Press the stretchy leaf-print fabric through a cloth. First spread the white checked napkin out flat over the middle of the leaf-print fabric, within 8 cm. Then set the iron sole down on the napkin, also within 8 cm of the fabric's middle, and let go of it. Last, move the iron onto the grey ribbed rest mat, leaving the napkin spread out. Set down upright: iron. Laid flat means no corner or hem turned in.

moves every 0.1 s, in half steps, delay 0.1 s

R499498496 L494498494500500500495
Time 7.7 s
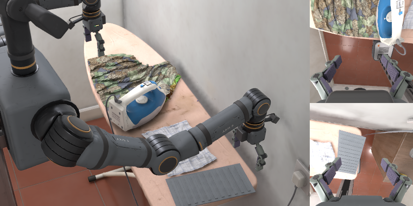C540 R570796540500600500548500413106e500753501 L441773661500600500549500413106e364719634

R499498487 L500498492493500496500
R502496470 L509500486483498488490
R505494453 L517502483473498481500
R508492442 L523504478466496477489
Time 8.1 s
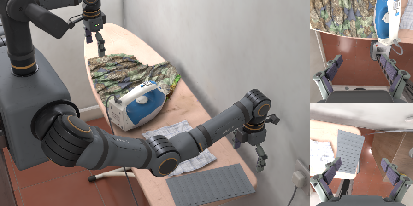C540 R570796537500600500549500413106e500754499 L442773660505600492549491413096e364720634

R508490436 L527504476464498474500
R506490435 L529504475462496475493
R508490434 L529504475462496475500
R508492434 L529506475461496477493
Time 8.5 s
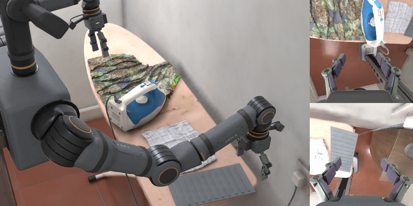C540 R572795527500600500549500413106e501757492 L447774657519594471548466419085e366728633

R508492434 L529504475461498477500
R508492436 L530504476462498475494
R508492436 L530504476462496475500
R508492442 L530504476462496475494
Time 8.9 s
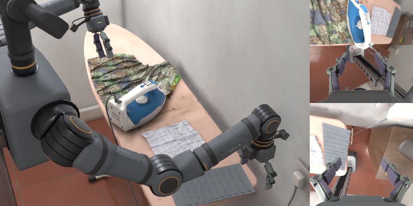C540 R574794516500600500549500413106e502759485 L453775653531582452542443430075e370737631

R505494456 L530504476461496477500
R502496473 L530502476461496477493
L530504479462496475500
L530504479462496475494
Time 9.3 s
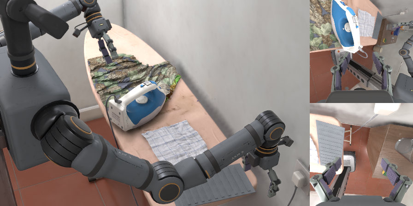C540 R574793511500600500549500413106e502759481 L458776650543564436535423446063e375745629

L530504479462496475500
L529502478462496475494
L530502476462494475500
L531500478462494475494
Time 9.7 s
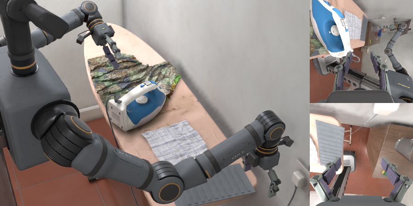C540 R574793511500600500549500413106e502759481 L463777647552542425524409466053e381752627

L530500479464494477500
L527500482465496478500
L521500485472496483500
L511500489
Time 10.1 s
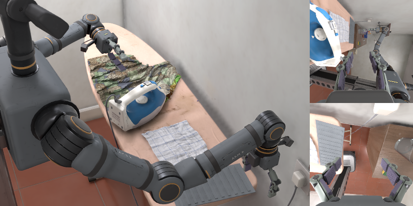C540 R574793511500600500549500413106e502759481 L468778645558519421513402486048e387757624

hold
hold
hold
hold
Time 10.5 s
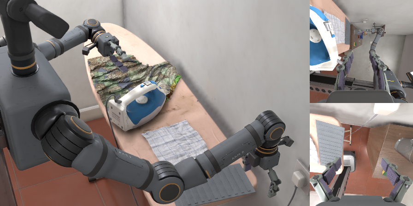C540 R574793511500600500549500413106e502759481 L468778644559516421511401489048e388758623

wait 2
R499498496 L499496496
L497494494
R497498494
hold
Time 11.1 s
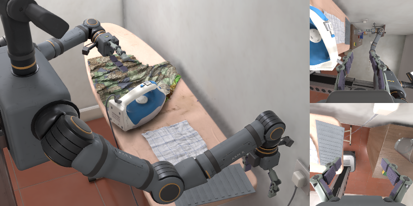C540 R574793511500600500549500413106e502759481 L468777644559516421511401489048e387758623

hold
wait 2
R499506499e503506503 L497508497e507510499
R499522499e503520503 L497522497e507524499
R497540497e501538501 L499540496e508542500
